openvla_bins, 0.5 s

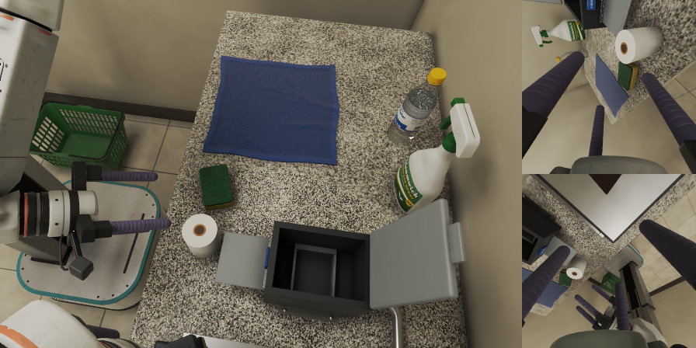R -134 240 411, -1 47 88, -15 87 -46, 116. L -188 61 599, 81 2 59, -45 66 60, 98. Camera 677, 1 -47 -88

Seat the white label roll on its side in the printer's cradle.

128 128 128 128 128 128 255 133 147 137 155 168 145 206
